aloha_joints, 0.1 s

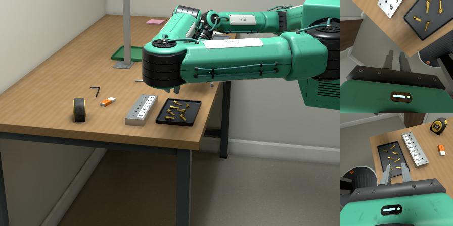R joints 56 55 -61 115 -79 52 -43, 536 -117 919, 11 79 -61, 99 -6 11, 27. L joints 89 33 -87 117 -98 105 33, 505 134 942, 13 23 -96, -75 -61 -25, 19. Torso joints 570. Camera 9 1623 1534, 29 -87 -39, -95 -32 1
[1.559, 0.581, -1.517, 2.046, -1.718, 1.833, 0.568, 0.17, 0.977, 0.955, -1.063, 2.010, -1.386, 0.911, -0.759, 0.24, 0.570]

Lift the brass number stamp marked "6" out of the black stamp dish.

[1.566, 0.509, -1.609, 1.973, -1.638, 1.692, 0.650, 0.17, 0.889, 0.997, -1.001, 1.990, -1.218, 0.804, -0.884, 0.24, 0.569]
